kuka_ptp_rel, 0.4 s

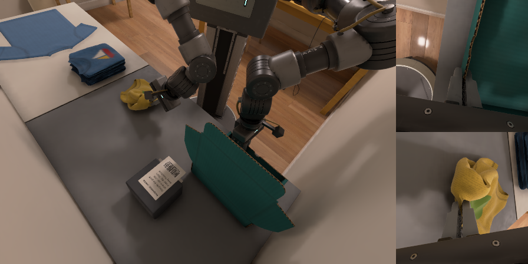R joints 101 -21 -142 82 -75 29 22, 468 -126 53, -10 -62 -78, -34 -72 61, 4. L joints 100 24 -125 105 -66 -5 53, 513 250 42, 8 16 -98, 91 -42 0, 3. Torso joints 698. Base. Camera 916 169 625, -56 -13 -82, -36 93 10

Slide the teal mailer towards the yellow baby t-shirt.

R: PTP_REL {A1 -2.80, A2 -1.64, A3 0.34, A4 -6.47, A5 -1.77, A6 -0.02, A7 -2.97}
R: GRIP(1.4)
L: PTP_REL {A1 0.32, A2 0.12, A3 0.10, A4 0.26, A5 -0.17, A6 0.20, A7 0.09}
L: GRIP(4.4)
SET_torso({t1 -2.7})
